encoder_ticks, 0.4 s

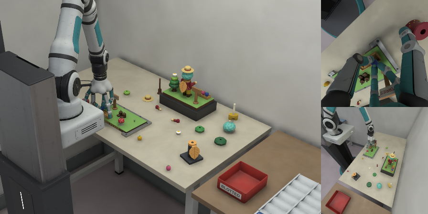R joints -30 30 127 -1 23 32, 412 200 55, 1 0 -100, 100 -3 1, 14, tips 0 -15 146, 89 -29 145, 9 12 146, -9 12 146, -89 -29 145. Torso joints 710. Base. Camera -803 -1252 1176, 64 57 -51, 67 -74 2
1709,2385,3497,2038,2307,2414,14,0,-15,146,89,-29,145,9,12,146,-9,12,146,-89,-29,145,710,0,0,2048

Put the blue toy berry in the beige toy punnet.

1709,2395,3496,2038,2298,2415,0,0,-6,142,89,-29,145,5,8,143,-4,4,141,-90,-29,145,710,0,0,2048
